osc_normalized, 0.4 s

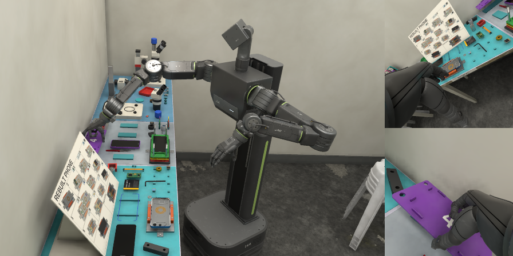R 713 -273 69, 9 15 -98, 92 -38 3, 53, tips 13 -3 104, 17 29 61, 2 97 104, -11 94 100, -16 28 52. L 386 322 206, 0 0 -100, -97 26 0, 81, tips 13 10 103, 18 -89 104, 3 -90 105, -11 -90 102, -24 -88 86. Base. Camera 1209 1214 1016, -52 -71 -48, -83 56 7

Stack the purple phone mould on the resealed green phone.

[-0.458, 0.243, 0.307, 0.000, 0.000, 0.000, 0.05, 0.000, 0.000, 0.000, 0.000, 0.000, 0.000, 0.000, 0.000, 0.000, 0.000, 0.000, 0.000, 0.000, 0.000, 0.000, 0.000, 0.000, 0.000, 0.000, 0.000, 0.000, -1.00, 0.000, 0.000, 0.000, 0.000, 0.000, 0.000, 0.000, 0.000, 0.000, 0.000, 0.000, 0.000, 0.000, 0.000, 0.000, 0.000, 0.000, 0.000]
